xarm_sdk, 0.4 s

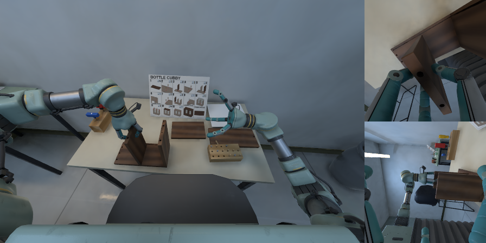R 472 -114 305, 18 98 3, -44 10 -89, 142, tips 0 -101 134, 88 50 134, -88 51 134. L 434 240 207, -1 0 -100, -2 -100 0, 9, tips 0 21 146, 7 -5 143, -6 -5 142. Base. Head 0 49. Camera 104 0 686, 66 0 -75, 0 -100 0
right.set_servo_cartesian([471.7, -113.8, 305.2, -88.3, 26.6, -9.5])
right.set_gripper_position(850)
right.move_thumb(0.0, -100.9, 133.6)
right.move_index(87.6, 50.3, 134.3)
right.move_middle(-87.6, 50.6, 134.4)
left.set_servo_cartesian([434.0, 240.4, 207.5, 179.8, 0.3, -1.4])
left.set_gripper_position(53)
left.move_thumb(0.0, 20.9, 146.1)
left.move_index(7.0, -4.8, 142.6)
left.move_middle(-6.1, -5.2, 142.5)
base.move(0.0, 0.0, 0.0)
head.move(0.1, 48.8)

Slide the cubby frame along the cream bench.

right.set_servo_cartesian([471.8, -113.3, 305.2, -88.3, 26.5, -9.5])
right.move_thumb(0.0, -101.4, 133.8)
right.move_index(87.0, 50.8, 133.7)
right.move_middle(-87.5, 50.7, 134.5)
left.set_servo_cartesian([455.3, 286.9, 209.2, 180.1, 0.0, -3.4])
left.set_gripper_position(0)
left.move_thumb(0.0, -5.2, 131.5)
left.move_index(3.8, 11.9, 135.6)
left.move_middle(-1.6, 11.9, 134.4)
